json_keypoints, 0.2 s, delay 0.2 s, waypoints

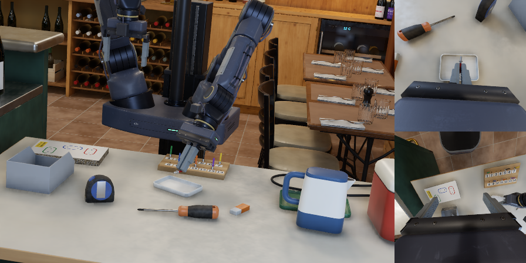R 444 -29 1100, 0 0 -100, 0 100 0, 110. L 627 231 862, 60 -23 -77, -36 -93 0, 4. Camera 2286 693 1474, -93 -24 -28, -27 96 9
{"right": {"points": [444.6, -28.3, 1219.9, 444.3, -93.5, 1100.0, 444.3, 36.5, 1099.8]}, "left": {"points": [555.9, 259.5, 954.3, 623.2, 220.3, 862.3, 631.8, 242.4, 862.2]}}

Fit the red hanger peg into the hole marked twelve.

{"right": {"points": [444.7, -28.1, 1220.2, 444.6, -93.2, 1100.3, 444.6, 36.8, 1100.2]}, "left": {"points": [556.4, 259.9, 957.4, 624.1, 221.8, 865.4, 631.6, 240.7, 865.3]}}
